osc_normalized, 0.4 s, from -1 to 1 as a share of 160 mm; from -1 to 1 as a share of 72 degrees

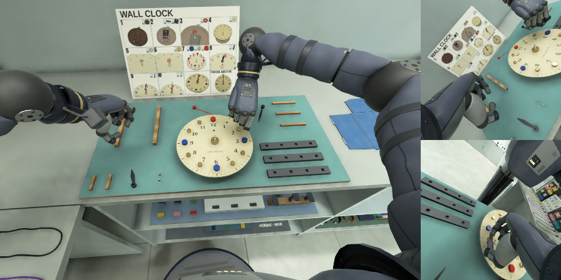R 492 -167 77, -1 -1 -100, -95 31 1, 2, tips 18 34 106, 18 57 108, 6 45 62, -10 42 56, -22 42 51. L 456 167 140, 0 0 -100, -88 48 0, 11, tips 17 -29 107, 18 -65 108, 7 -44 74, -10 -41 66, -21 -39 60. Camera 124 -10 518, 59 -8 -80, -13 -99 0

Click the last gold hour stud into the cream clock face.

[0.205, 0.263, -0.083, 0.002, -0.001, 0.000, 1.00, 0.000, 0.000, 0.000, 0.000, 0.000, 0.000, 0.000, 0.000, 0.000, 0.000, 0.000, 0.000, 0.000, 0.000, 0.000, 0.000, 0.000, 0.000, 0.000, 0.000, 0.000, 0.77, 0.000, 0.000, 0.000, 0.000, 0.000, 0.000, 0.000, 0.000, 0.000, 0.000, 0.000, 0.000, 0.000, 0.000, 0.000]
